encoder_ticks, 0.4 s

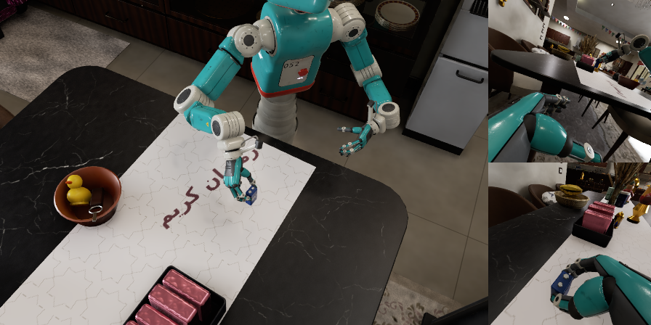R joints 49 53 -14 100 47 -79 81, 444 -251 862, 40 51 -76, 66 -74 -14, 21, tips 10 15 82, 15 46 83, 4 46 82, -7 27 38, -14 26 35. L joints 6 30 -5 107 103 -63 6, 288 78 756, -34 -91 -25, -93 36 -3, 63, tips 10 8 81, 14 -69 82, 3 -70 83, -8 -70 80, -19 -69 68. Torso joints 208. Camera 976 -465 1758, -56 20 -81, 31 95 2
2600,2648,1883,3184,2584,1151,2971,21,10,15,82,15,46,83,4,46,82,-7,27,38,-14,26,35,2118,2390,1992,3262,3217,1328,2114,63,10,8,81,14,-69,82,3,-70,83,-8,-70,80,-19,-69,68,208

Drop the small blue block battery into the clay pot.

2534,2780,1976,3227,2586,1098,3081,7,12,33,76,14,35,80,3,36,79,-7,27,37,-13,26,36,2118,2389,1992,3261,3218,1327,2113,63,10,8,81,14,-69,82,3,-70,83,-8,-70,80,-19,-69,68,208
